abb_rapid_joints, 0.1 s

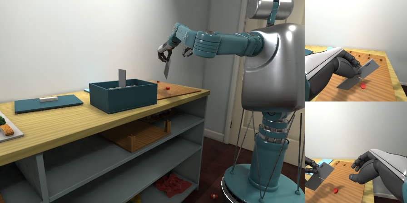R joints 110 4 -89 95 46 -51 122, 525 211 1030, -1 76 -65, 100 7 7, 19, tips 15 30 124, 24 63 126, 6 63 125. L joints 125 98 -97 124 77 -60 83, 497 401 1001, 33 -54 -78, -78 -62 9, 0, tips 14 -42 124, 24 -53 125, 6 -54 125. Torso joints 199. Base. Camera -435 1174 1068, 78 -56 -27, -58 -81 2
T_ROB_R: MoveAbsJ [110.3,3.9,-89.4,95.2,45.6,-51.2,122.5], vmax, fine, tool0;
T_ROB_R: g_MoveTo 18.7;
T_ROB_R: Set_thumb [15.0,29.8,124.3];
T_ROB_R: Set_index [23.6,63.5,125.6];
T_ROB_R: Set_middle [6.1,63.5,124.9];
T_ROB_L: MoveAbsJ [124.9,98.5,-97.4,123.9,76.7,-59.5,82.7], vmax, fine, tool0;
T_ROB_L: g_MoveTo 0.0;
T_ROB_L: Set_thumb [14.5,-42.2,123.8];
T_ROB_L: Set_index [23.8,-53.4,125.3];
T_ROB_L: Set_middle [6.2,-54.2,124.5];
Set_torso [198.5];
Set_base [0.0,0.0,0.0];

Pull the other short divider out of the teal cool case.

T_ROB_R: MoveAbsJ [113.1,2.0,-89.4,92.9,50.0,-53.0,118.9], vmax, fine, tool0;
T_ROB_R: Set_thumb [15.0,29.8,124.4];
T_ROB_R: Set_index [23.6,63.6,125.6];
T_ROB_L: MoveAbsJ [123.2,98.8,-99.6,124.2,80.9,-48.5,77.1], vmax, fine, tool0;
T_ROB_L: Set_thumb [22.9,-89.8,89.3];
T_ROB_L: Set_index [16.8,-26.8,109.5];
T_ROB_L: Set_middle [4.1,-30.6,108.8];
